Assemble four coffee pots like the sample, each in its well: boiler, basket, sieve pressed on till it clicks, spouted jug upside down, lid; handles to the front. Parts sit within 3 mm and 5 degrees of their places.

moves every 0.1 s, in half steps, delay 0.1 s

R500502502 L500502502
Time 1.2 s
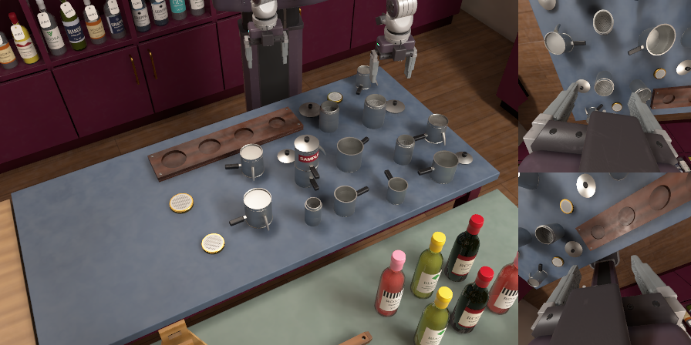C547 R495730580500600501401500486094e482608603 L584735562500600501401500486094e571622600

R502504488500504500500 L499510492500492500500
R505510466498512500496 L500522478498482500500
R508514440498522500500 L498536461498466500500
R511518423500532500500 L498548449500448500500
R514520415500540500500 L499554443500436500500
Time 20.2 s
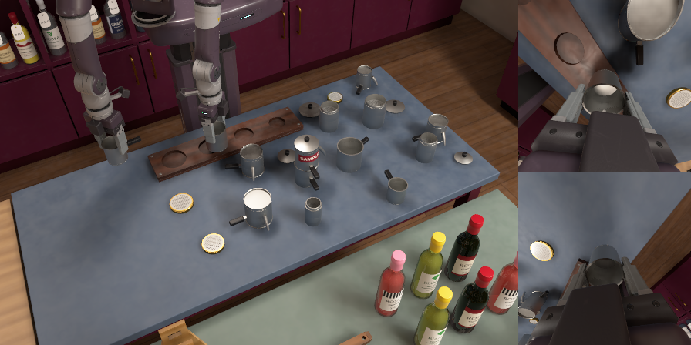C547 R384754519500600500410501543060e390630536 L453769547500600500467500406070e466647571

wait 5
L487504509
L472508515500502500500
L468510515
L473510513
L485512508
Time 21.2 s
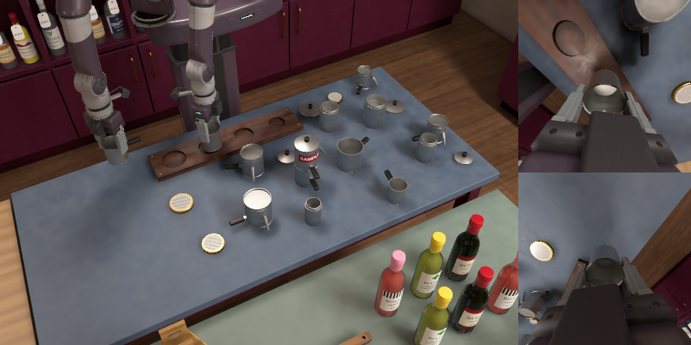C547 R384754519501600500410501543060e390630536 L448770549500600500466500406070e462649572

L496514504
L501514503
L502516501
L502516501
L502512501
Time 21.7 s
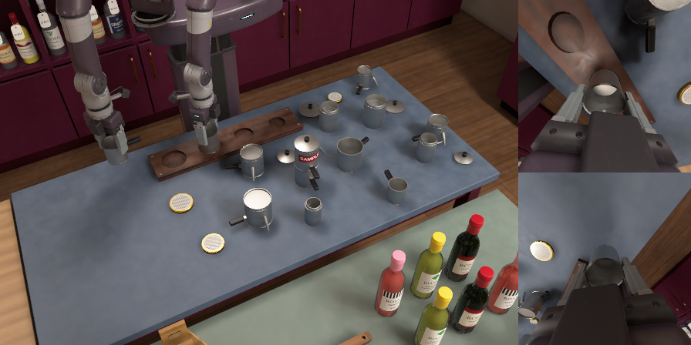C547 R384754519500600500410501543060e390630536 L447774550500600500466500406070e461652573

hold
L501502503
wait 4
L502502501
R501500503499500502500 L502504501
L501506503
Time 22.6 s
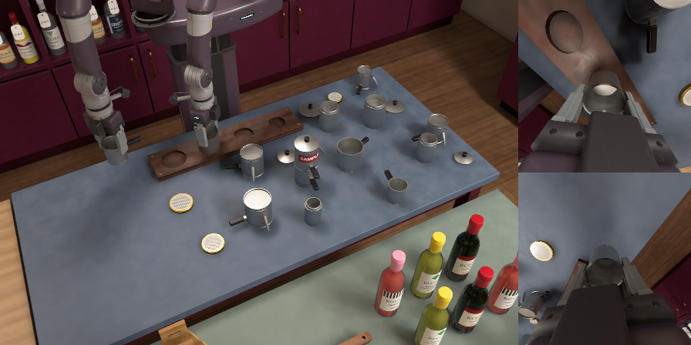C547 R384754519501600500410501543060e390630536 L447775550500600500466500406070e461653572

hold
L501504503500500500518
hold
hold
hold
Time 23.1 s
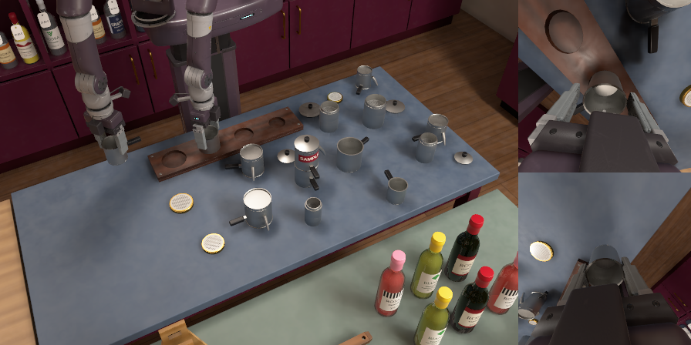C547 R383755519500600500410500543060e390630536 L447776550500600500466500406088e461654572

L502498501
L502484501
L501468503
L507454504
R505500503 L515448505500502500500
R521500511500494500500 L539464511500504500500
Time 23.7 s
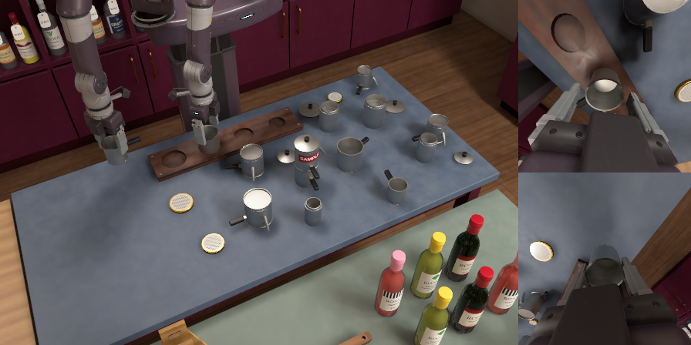C547 R383754519500600500410500543060e390630536 L447769550500600500466500406088e461648573

R544500520500486500500 L567484518500506500500
R572498530500476500500 L596496523500508500500
R593498538500468500500 L615498529500510500500
R602500542500460500500 L623498532500512500500
R601500544502458501500 L626498534501514498500
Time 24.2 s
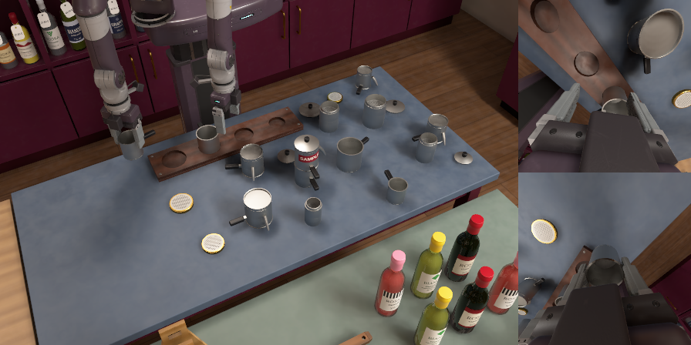C547 R397754525500600499404500528060e400628535 L466764554499600500460500408088e474640572

R595500543502456501500 L627500532501514498500
R590500538500456500500e585498496 L625500531500514500500e603494504
R587500537501456498500e585498500 L625498531500516500500e609496523
R587500537501456498500e584500511 L626498529500516500500e609498532
R585500536501454498500e549500509 L626498529502514501500e607500540
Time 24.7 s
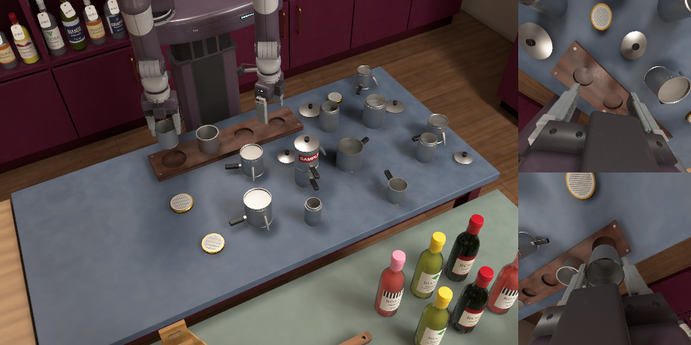C547 R420754534499600500400499492060e422627534 L496763561500600500450500414088e499637571

R583500535499456497500e540498509 L623496526500514500500e600500546
R584502538500456500500e539500511 L607498522500512500500e585500545
R586502538499456502500e546500516 L589498520500508500500e568502538
R590500538499456502500 L565498513500506500500
R592502539499456502500 L547500510
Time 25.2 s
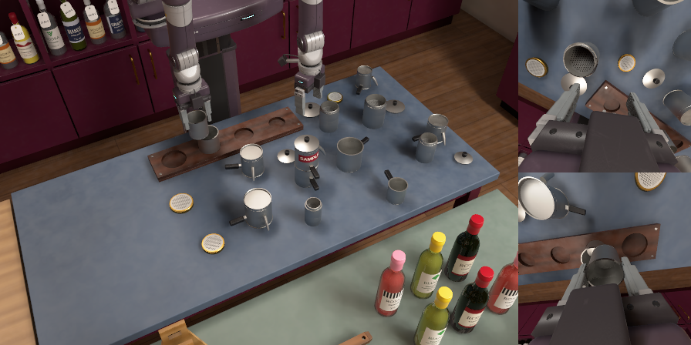C547 R444754544501600501413501450060e444627542 L528763569500600500439500421088e524637580

R592510539500456500500 L544502511500504500500
R590520538501458498500 L549504513
R580528533501466498500 L550504512501504498500
R563532527498474499500 L541504512
R540530518498484499500 L523504507
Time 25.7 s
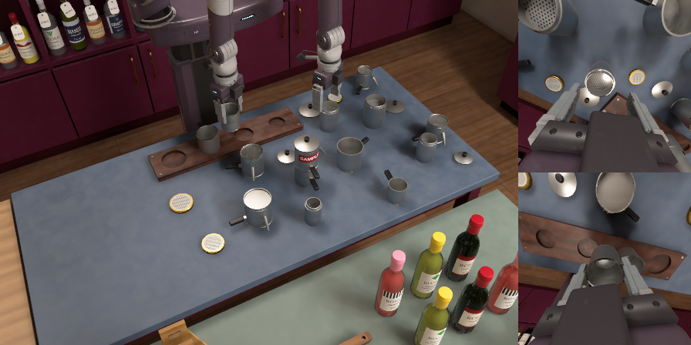C547 R467757553499600500438500422060e464631556 L541763571499600500436500423088e533638584

R526526511501490498500
R529532510501490498500
R533540514500488500500
R533540514500490500500
R526532511498494499500
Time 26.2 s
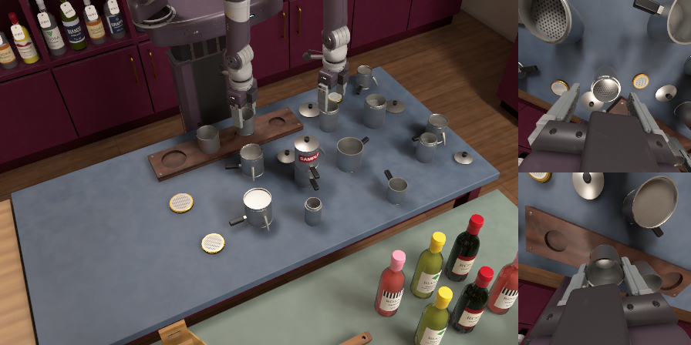C547 R477766557499600500448500415060e473639560 L544763572500600500436500424088e535638585

R513520506499496497500
hold
hold
hold
hold
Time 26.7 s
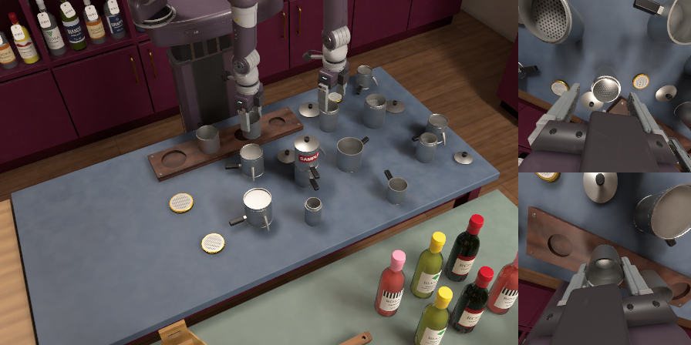C547 R480770559500600500451500413060e476644561 L544763572500600500436500424088e535638585

hold
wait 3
R497500501 L497500501
hold
hold
R497502501 L497502501
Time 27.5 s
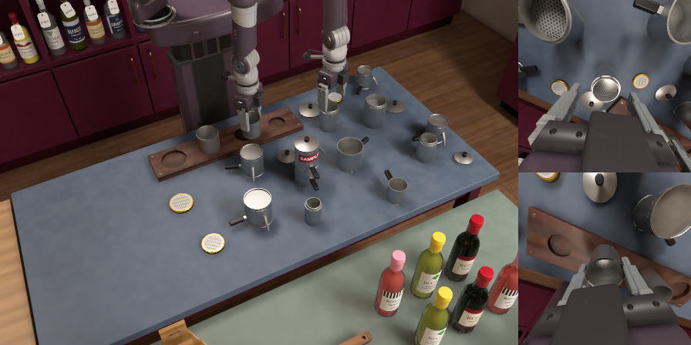C547 R480770558500600500450500413060e475644561 L544763572500600500436500424088e535638585

hold
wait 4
R499500502502500501500
hold
hold
hold
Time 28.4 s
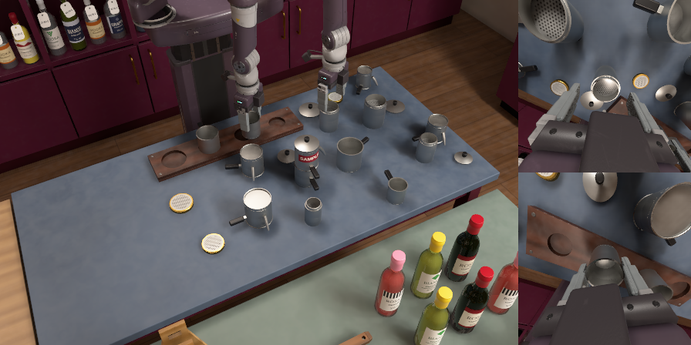C547 R480770559500600500451500413060e475644561 L544763572500600500436500424088e535638585

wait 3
R485506508
R470510514
R467512517
R472512515
R484512510
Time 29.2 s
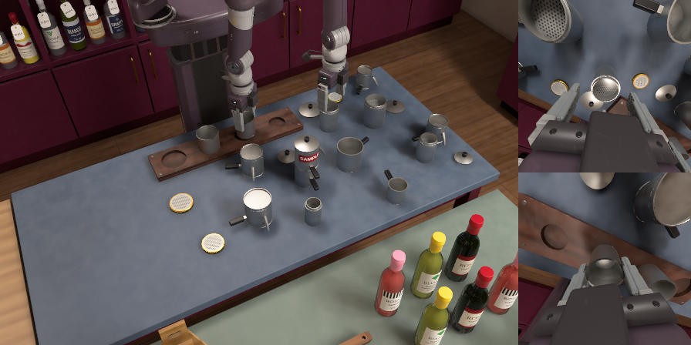C547 R475772561500600500450500413060e475645561 L544763572500600500436500424088e535638585

R494512504
R497514501
R497516501
R499516502
R500512500498500499500
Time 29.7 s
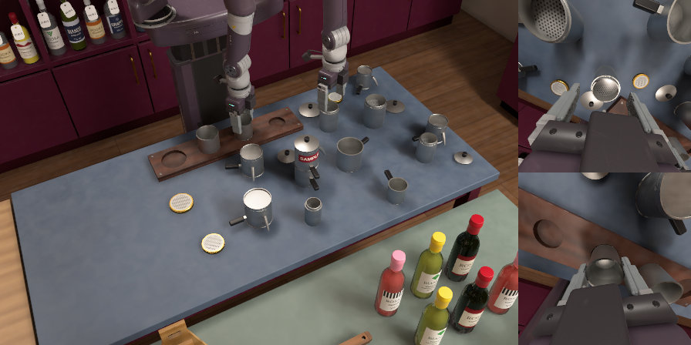C547 R473776562500600501450500413060e476648560 L544763572500600500436500424088e535638585

hold
hold
R499502502
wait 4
R497502501
R497504501
hold
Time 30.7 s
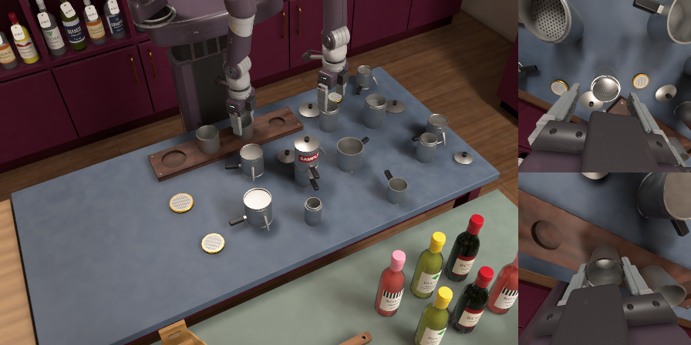C547 R473777562500600500450500413060e476650560 L544763572500600500436500424088e535638585

hold
R499502502
R499502502500500500518 L497504501
L495520502
L493538501
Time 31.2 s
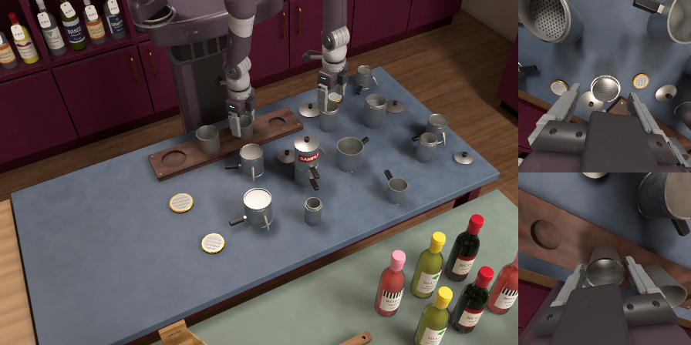C547 R473777562500600500451500413078e476650560 L544764572500600500436500424088e535638585

L493544501
L496538500498500499460
L497524501498500499460
L499508502500500500460
L499504502500500500490
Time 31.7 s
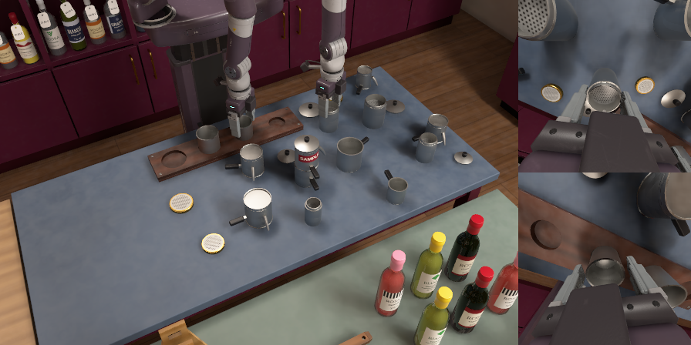C547 R473777562500600500451500413078e476650560 L543772572500600500436500424061e536646582

R500500500 L499504502500500500490
R500488500 L499504502500500500490
R497470501
R497454501
R496448498 L499500502
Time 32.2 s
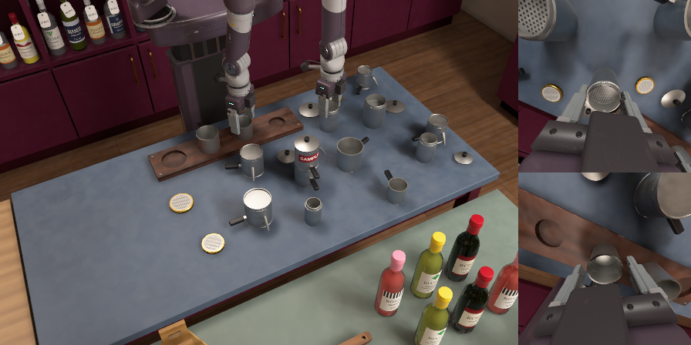C547 R473773562500600500451500413078e475647561 L543772572500600500435500424060e536646582

R491462496 L499488502
R483478494 L496472500
R469490487 L487466498
R451494478 L480470495
R428498466 L472476493
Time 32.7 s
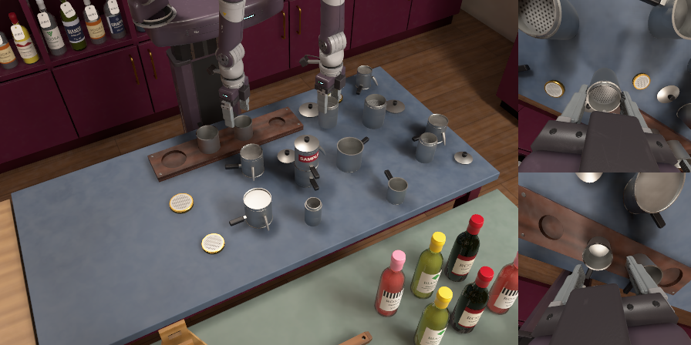C547 R468765560500600500451500413078e471638559 L541766572500600500436500424060e535642583

R410498457 L462480487
R397500451 L440478481500502500500
R389502449 L420472476
R387502448 L401466470499502502500
R387502448 L387464466499504502500
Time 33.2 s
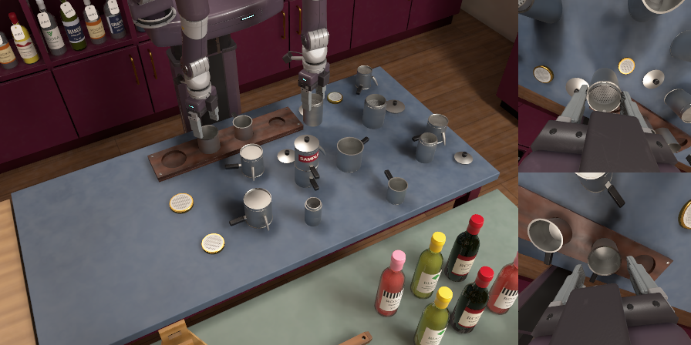C547 R443764548501600501451501413078e451638541 L527759567501600500435500424060e523635581

R388504446498502504500 L382464463
R388508446e377506459 L382464463499504502500
R387512448498500504500e379508469 L382468463499504502500
R390514447e384510482 L384472464501504503500
R390514447e391512495 L394480470
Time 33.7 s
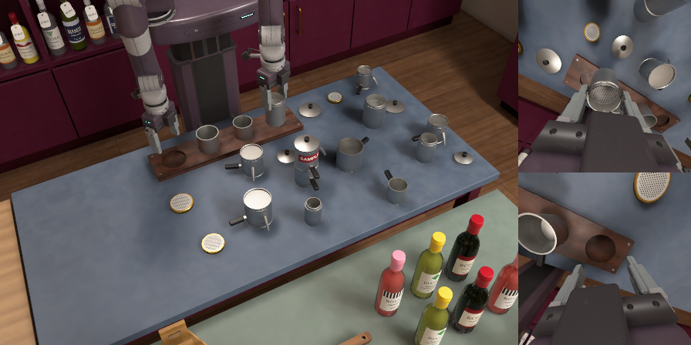C547 R414766534501600501450501413078e417639528 L496750558501600500432501426060e499627579

R392514448e402512500 L411486473499502502500
R399514452e414514502 L436494481499502502500
R412512456 L455498487
R434510467 L459500488
R453506477 L453498486
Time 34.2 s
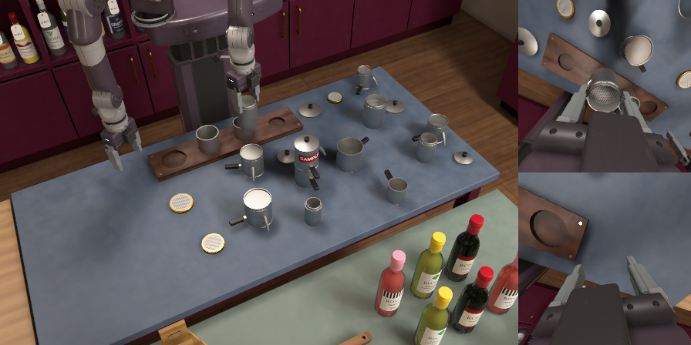C547 R388769521500600500450500413078e392642529 L477747552500600500431500427060e485626579

R475504487 L440498481499502502500
R491502496 L428498478499504502500
L436498481
L449498486
Re503502508 L461502489e485504499
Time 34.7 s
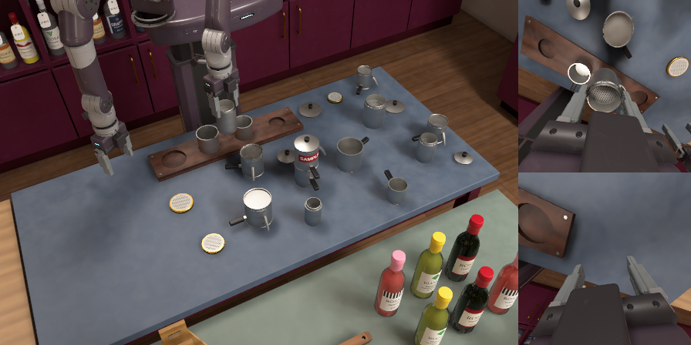C547 R383770519500600500450500413078e387644529 L461746547500600500430500429060e476629579

L464504491
R501500503 L464506491
L467508490500502500500
L480508495
hold
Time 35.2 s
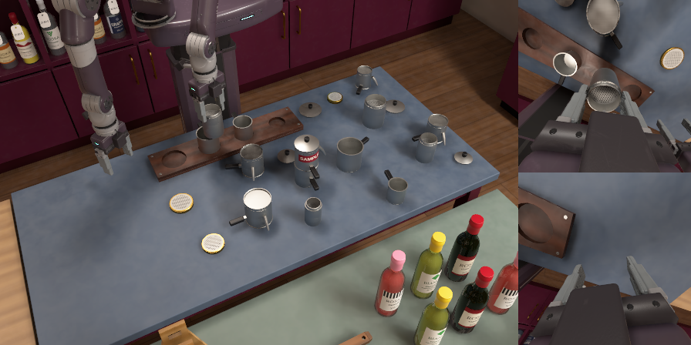C547 R383770519500600500450500413078e388644530 L452748544500600500429500429060e470632579

hold
hold
hold
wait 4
R504500502 L504502502
hold
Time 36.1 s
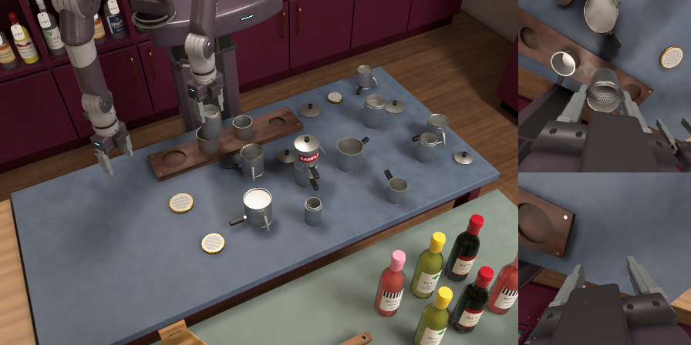C547 R383770519500600500450500413078e388644530 L452748544500600500429500429060e469633578

L503500504
hold
hold
hold
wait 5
L489506513
